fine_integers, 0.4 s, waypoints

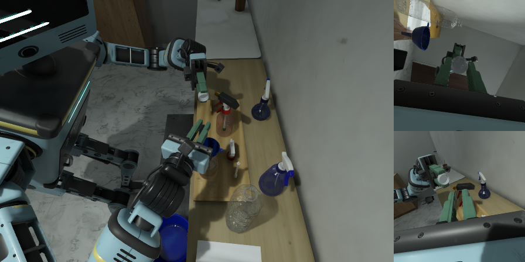R 556 -99 288, 38 92 -9, 92 -38 -2, 12. L 554 17 293, 19 -98 -4, 7 -3 100, 30. Base. Camera 571 -426 720, -6 58 -81, 100 3 -5
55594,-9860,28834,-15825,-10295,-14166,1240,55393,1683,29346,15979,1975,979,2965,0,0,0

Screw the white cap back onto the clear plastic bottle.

55443,-20526,28389,-18933,-8899,-14827,5918,56335,532,32667,17424,6127,-1411,0,12,-15,0
